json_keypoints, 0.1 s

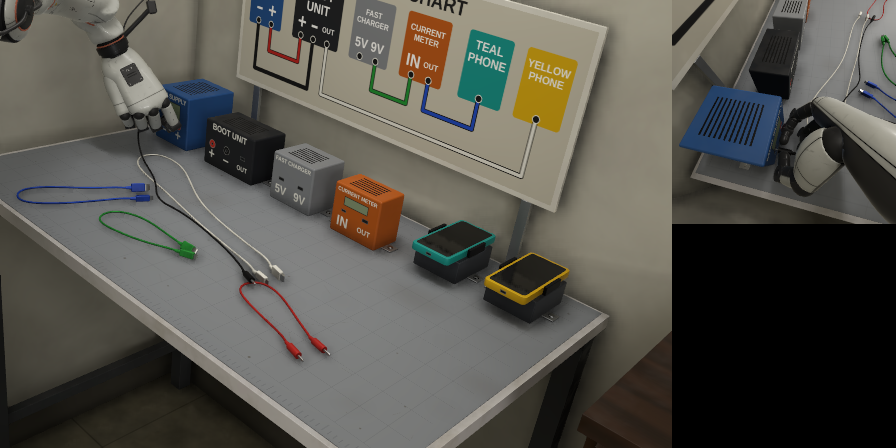R 592 639 45, 35 48 -80, 26 -87 -41, 1, tips 22 51 154, 32 84 157, 9 63 91, -14 61 80, -31 59 73. Base. Camera 128 -1012 674, 45 78 -44, 89 -44 14
{"arm": {"points": [549.7, 581.4, 140.7, 589.0, 648.8, 48.9, 594.7, 630.1, 40.1], "thumb": [22.1, 50.8, 154.4], "index": [32.2, 83.6, 157.2], "middle": [9.4, 63.4, 90.6], "ring": [-14.1, 60.6, 80.4], "little": [-31.0, 58.6, 73.2]}, "base": [0.0, 0.0, 0.000]}

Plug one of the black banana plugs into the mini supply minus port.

{"arm": {"points": [544.4, 579.4, 141.5, 582.9, 648.8, 50.5, 589.8, 626.1, 39.8], "thumb": [24.1, 47.8, 154.4], "index": [27.2, 86.6, 157.2], "middle": [9.4, 63.4, 98.6], "ring": [-14.1, 57.6, 89.4], "little": [-30.0, 56.6, 80.2]}, "base": [-0.1, 0.0, 0.000]}
